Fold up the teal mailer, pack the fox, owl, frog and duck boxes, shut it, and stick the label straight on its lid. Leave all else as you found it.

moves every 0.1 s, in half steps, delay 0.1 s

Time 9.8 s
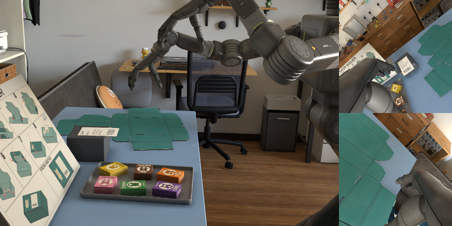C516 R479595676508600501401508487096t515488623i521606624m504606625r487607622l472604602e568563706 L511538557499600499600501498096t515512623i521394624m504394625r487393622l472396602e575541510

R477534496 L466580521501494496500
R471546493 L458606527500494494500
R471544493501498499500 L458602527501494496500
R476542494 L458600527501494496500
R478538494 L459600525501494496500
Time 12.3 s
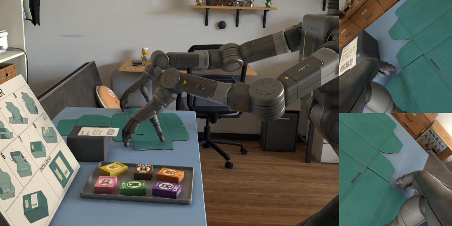C516 R470618674506600501401507487096t515488623i521606624m504605625r487607622l472604602e565566693 L483618577506600501599494513096t515512623i521394624m504395625r487393622l472396602e569573534

R506512500m501502501 L507512498m501497501
R510510501 L510508498
R513508501 L513506498
R514504499 L513504498
R514502499m500496501 L514502499m501503501
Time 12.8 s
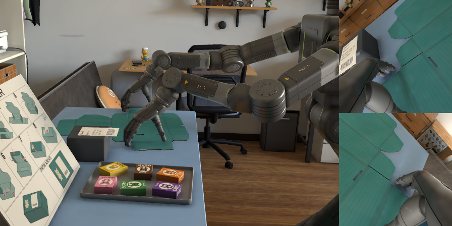C516 R472618675507600501401507487096t515488623i521606624m504611625r487607622l472604602e567568695 L485618577506600501599494513096t515512623i521394624m504389625r487393622l472396602e570573533

R516500500m500494501 L514500499m500505502
R520502499500502497500e516510536 L515500498501502496500m500506502
R533502499500504497500m500495501 L520502496500504497500m500505501
R551502500500508497500 L528504495500506497500m500505500
R571502501500510497500 L540504498501510499500
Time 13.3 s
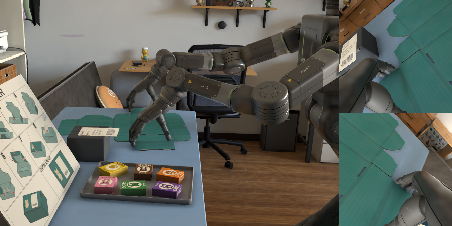C516 R479618675508600501401508489096t515488623i521606624m504606626r487607622l472604602e570570702 L490618577508600501599492511096t515512623i521394624m505393626r487393622l472396602e572574530

R586504499501510499500 L549504496501512499500
R599504500501512499500 L556504496501512499500m499502500
R608504499500514497500m499499500 L561502498500512497500
R608502499499514499500 L561502498500514497500
R603502498500514497500 L556502496501514499500e529496464
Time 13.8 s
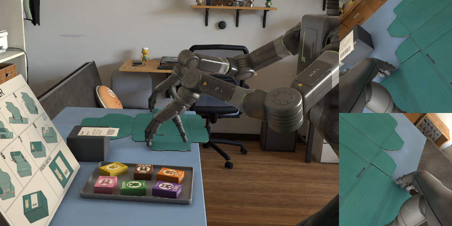C516 R503618675508600501400508499096t515488623i521606624m504606626r487607622l472604602e584579717 L504618577508600500600492501096t515512623i521394624m504395625r487393622l472396602e579576521

R593502497500512497500 L551504497501512499500
R581502496500510497500 L545504497501510499500m500500501
R562502496500508497500m500500499 L534504498501508499500m500498500
R542502497500506497500 L523504499500506497500
R518500497e515494519 L508500499499504499500
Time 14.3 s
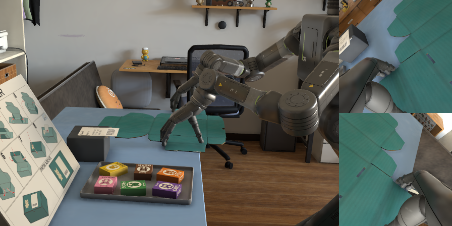C516 R524618674508600499401508509096t515488623i521606624m504605625r487607622l472604602e597583727 L515618576508600500599492492096t515512623i521394624m504393625r487393622l472396602e586576513

R501494499m500501500 L497496500
R490482499 L493486499
R484470500500498500500 L494472500
R483464504499494504500 L505466507501502501500
R482468508499486510500 L518470516503504505500
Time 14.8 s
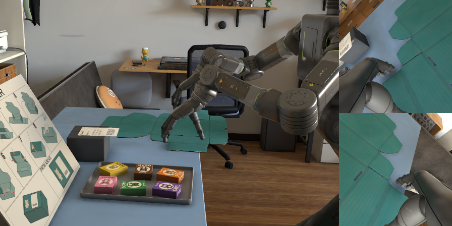C516 R524614675508600499401508508096t515488623i521606624m504606625r487607622l472604602e596582728 L516614577508600499599492490096t515512623i521394624m504393625r487393622l472396602e585575513

R482478514499480513500 L532480531502506510500
R480488517500476516500 L545488543502508513500
R480494520497474519500 L554494550502510515500
R480496522498472520500 L557496553503510518500
R481494521498470520500 L559498554503512518500
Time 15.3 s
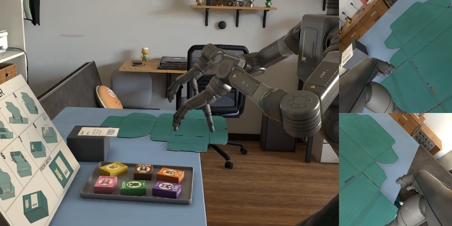C516 R519609679495600498401495489096t515488623i521606624m504606625r487607622l472604602e600578733 L526609587497600501599503484096t515512623i521394624m504393626r487393622l472396602e587576512

R480496520497470519500 L557498553504512517500e502522515
R484496515498478514500 L544498541504508511500
R489498509 L521498521502504507500
R494500500500498503500 L504500504
hold
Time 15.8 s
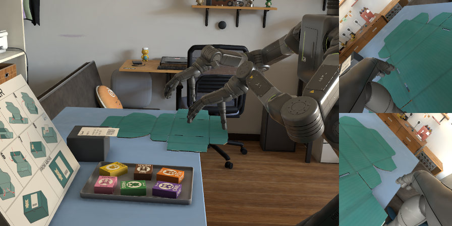C516 R515608683484599496406483472096t515488623i521606624m504606625r487607622l472604602e606575739 L537608597486599503596515477096t515512623i521394624m504393626r487393622l472396602e589581514

hold
L497502497
hold
L494504498
L493504496
L496504496
hold
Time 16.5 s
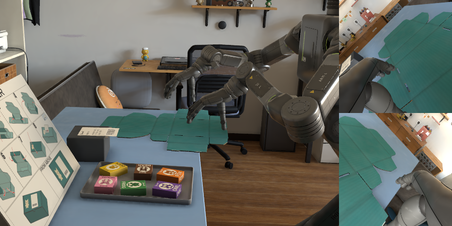C516 R515608683484599496406483472096t515488623i521606624m504606625r487607622l472604602e606576739 L536609597486599503596514477096t515512623i521394624m504394626r487393622l472396602e589581513

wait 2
Lt502499501i500499500
Lt527482503i501490496m500494499r500498500
Lt554452493i503480490m500483496r499489496l498497498
Lt556424473i505468478m501467488r497476488l495493495
Lt524412456i505472477m501467484r496472483l491486489
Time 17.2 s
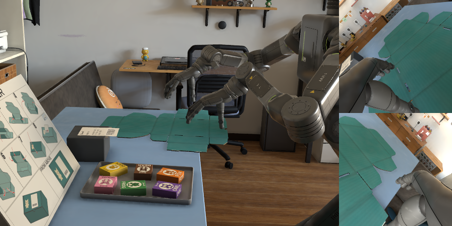C516 R515608683484599496406483472096t515488623i521606624m504606625r487607622l472604602e606576739 L536609597486599503596514477094t545494625i522385620m504386624r487389621l472395602e589581513

Lt490430459m501477486l490484486
Lt478460477i501494493m500487489r498490492l493489489
Li500498497m500492492r499492492
Lt491495498i500499499l499500499
Rt502501501i500501500 Lt495497499l500499499
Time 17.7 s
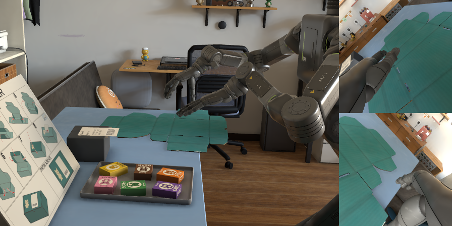C516 R515608683484599496406483472096t515488623i521606624m504606625r487607622l472604602e606576739 L536609597486599503596514477031t561399576i527357598m504349604r483359602l461381590e589581513

Rt527518503i501506497m500506500r500502499 Ll499497497
Rt554548493i503523488m501517497r499511496l498503498 Lt499499499
Rt556576473i505533478m501530490r497525488l495507495
Rt524587456i504529479m501536481r496528484l491514489 Ll500500499
Rt491570459m500524485l491516486
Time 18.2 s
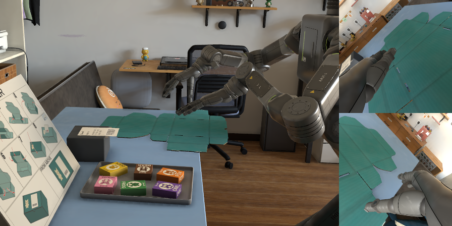C516 R515608683484599496406483472078t569532616i524625614m504625622r486620617l470606601e606576739 L536609597486599503596514477029t555396575i527357597m504347602r483356598l460379587e589581513

Rt479540476i501506493m500511491r498510492l493511489
Rt487515491i500500499m500507493r499508492 Ll500497496
Rt490506499i500500499m500505495r499506493l499500499
R493504502499496501500t494503499i501505494 L509508508
R484512512497486503500l499503497 L537524533500500503500l499497496
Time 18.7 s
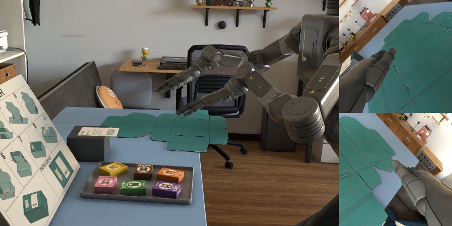C516 R515608683484599496406483472028t560602575i526637604m504653603r483643599l461619590e606576739 L536609597486599503596514477029t555396575i527357597m504347602r483356598l461380589e589581513

R473520524496476504500l499505494 L566540558502502507500
R469522532495472506500 L581548569503502508500
R469520532496472507500 L579548567502500507500e512562564
R469520529496474507500 L579548567502500507500e514562571
R468520528496474507500 L572544561502500507500e518556570
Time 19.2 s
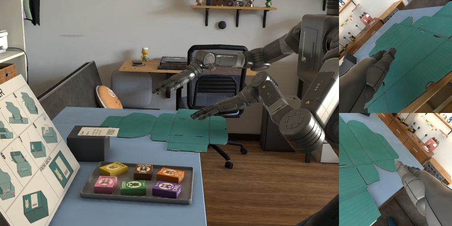C516 R510612689481598489413478455028t555604575i526641601m504653602r482645597l461621588e607573741 L551618610481598505595520477029t555396574i527357597m504347602r483356598l461379588e592592523

R466520529496472507500 L557544547502500504500e522548557
R466518529496472507500 L534540530500500503500
R469522529496472507500 L516540515
R470524522495474506500 L503532503
R474526509496480504500 L497524497
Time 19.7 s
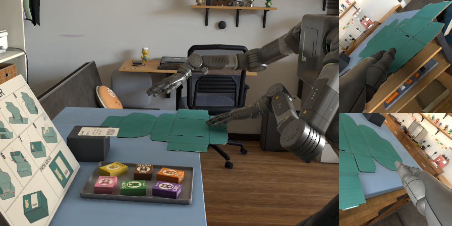C516 R502617697479596480428471437028t555604575i526641601m504653602r482645597l461621588e602575737 L564628621477597505594524478029t556396574i527357597m504347602r483356598l461379588e598601533

R476528497497484503500 L497518497
R476530494499488504500 L497516497
R474532493497488503500 L498516496
R474532493499488501500 L497516497
R474532493499488501500 L497516497m500502502
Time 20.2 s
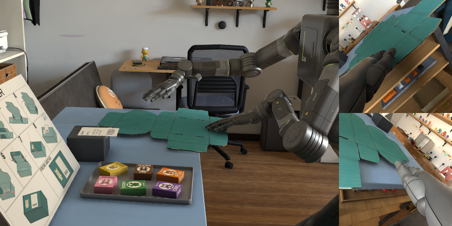C516 R496624697478594474439466429028t555604575i526641601m504653602r482645597l461621588e594579728 L564633621476597505594524477030t556396574i527357597m505345600r483355598l461379588e599602532

R476532494499488501500 L499516499
R480528496497490503500 L499514499m499502503
R487514497 L499510499
R492506488 Lm500504504
R491500465 L499502499501500499500m500502502
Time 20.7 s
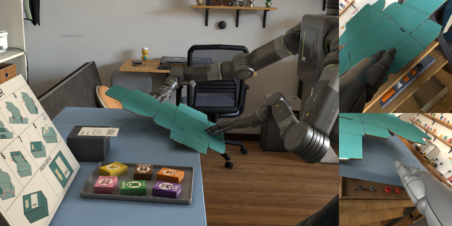C516 R491631696479593470446464424028t555604575i526641601m504653602r482645597l461621588e584579718 L564636621476597505594524477030t556396574i527357597m504345600r483355598l461379588e600603532

R487502443501502499500 Lm500502502
R483502434 Lm500503503
R482502433500502500500
R482502433500502500500e496506489 L497502497
R482502433500504500500e496504489 Lm500503503
